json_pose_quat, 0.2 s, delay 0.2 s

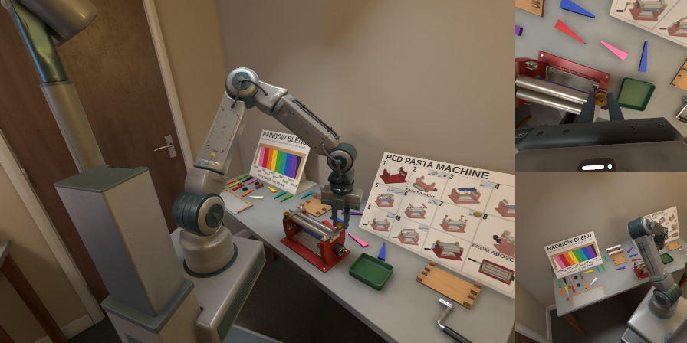R 286 -350 905, 0 1 -100, -10 -99 -1, 22. Base. Camera -367 -414 1371, 82 42 -38, 40 -91 -13
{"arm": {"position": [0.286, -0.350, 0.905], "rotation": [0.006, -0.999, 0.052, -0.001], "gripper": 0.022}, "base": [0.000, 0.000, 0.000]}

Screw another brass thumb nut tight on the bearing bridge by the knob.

{"arm": {"position": [0.287, -0.350, 0.906], "rotation": [0.006, -0.961, 0.276, -0.002], "gripper": 0.000}}
